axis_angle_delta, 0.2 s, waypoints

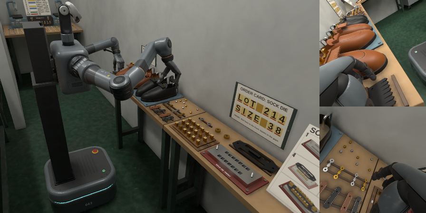R 497 -363 953, -37 -11 -92, 92 -20 -34, 71, tips 17 -13 122, 29 105 123, 6 44 75, -13 41 67. L 453 396 785, -13 -1 -99, -20 98 2, 41, tips 17 -7 124, 27 -85 125, 6 -44 75, -13 -40 67. Base. Camera -140 -1425 1485, 42 77 -48, 88 -47 3

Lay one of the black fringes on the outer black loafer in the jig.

right position: 0.0 0.0 0.0; rotation: -0.32 -0.55 -0.77 0.3; gripper: 7.1; thumb: 0.0 0.0 0.0; index: 0.0 0.1 0.0; middle: 0.0 0.0 0.1; ring: 0.0 0.0 0.0
left position: 0.0 0.0 -0.1; gripper: 4.1; thumb: 0.0 0.0 0.0; index: 0.0 0.0 0.0; middle: 0.0 0.0 0.1; ring: 0.0 0.1 -0.1
base: 0.0 0.0 -0.1
